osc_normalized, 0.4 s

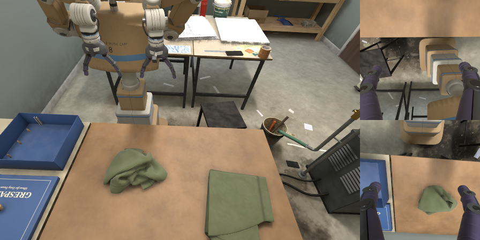R 347 -9 1158, 0 0 -100, 0 100 0, 126, tips 0 -74 146, 0 74 147. L 339 233 1148, 0 0 -100, 0 -100 0, 126, tips 0 75 146, 0 -74 147. Base. Camera 1024 304 1630, -65 4 -75, 1 100 4

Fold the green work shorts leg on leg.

[0.006, 0.011, 0.001, -0.004, 0.000, 0.000, -1.00, 0.000, 0.000, 0.000, 0.000, 0.000, 0.000, 0.005, 0.009, -0.002, -0.004, 0.000, 0.000, -1.00, 0.000, 0.000, 0.000, 0.000, 0.000, 0.000, 0.377, 0.479, -0.038]
